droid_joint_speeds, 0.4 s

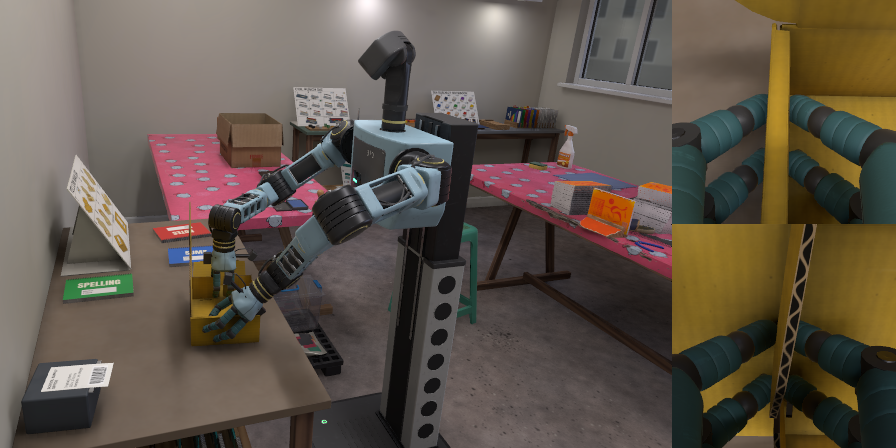R joints 45 26 -63 88 48 -90 -33, 478 -105 20, 5 0 -100, 8 100 0, 0, tips 19 -10 129, 19 6 129, -19 5 128, -19 -11 129. L joints 89 28 -134 106 10 -57 -150, 536 115 40, 76 -7 -64, -10 -99 -1, 3, tips 19 7 130, 19 -12 131, -19 -12 131, -19 7 129. Torso joints 692. Base. Camera 703 1252 729, -35 -87 -34, -93 36 6

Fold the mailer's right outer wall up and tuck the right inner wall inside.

[-0.01, 0.01, 0.02, 0.05, 0.02, -0.03, 0.04, 0.95, 0.000, -0.009, 0.001, 0.000, 0.009, 0.001, 0.000, 0.009, 0.001, 0.000, -0.010, 0.001, 0.00, 0.00, 0.00, 0.01, 0.00, 0.00, 0.00, 1.00, 0.000, 0.000, 0.000, 0.000, 0.000, 0.000, 0.000, 0.000, 0.000, 0.000, 0.000, 0.000, -0.001, 0.000, 0.000, 0.000]
